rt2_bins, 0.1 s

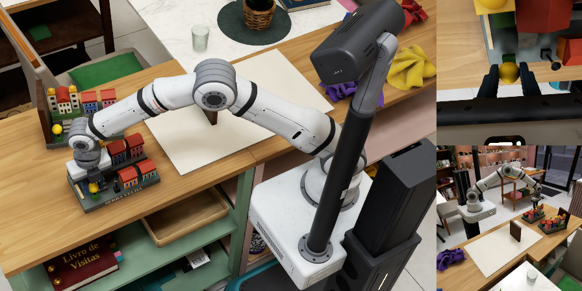R 393 567 85, -1 0 -100, 0 -100 0, 30. Base. Camera -591 812 1437, 54 -36 -76, -50 -86 5

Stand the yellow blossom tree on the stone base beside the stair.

0 128 127 124 128 128 128 255 128 128 128
